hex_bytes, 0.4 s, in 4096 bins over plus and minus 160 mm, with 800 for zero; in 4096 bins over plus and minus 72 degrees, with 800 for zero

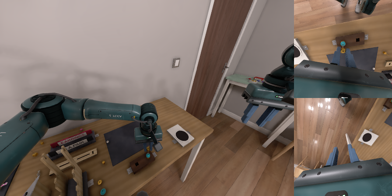R 360 237 245, 0 100 1, -92 -1 38, 31. L 5 438 273, 0 100 1, -99 0 -14, 16. Base. Camera 537, 0 52 86, 100 0 0

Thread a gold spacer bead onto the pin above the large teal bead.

800800800800800800B607FE800825800800800E22800800800
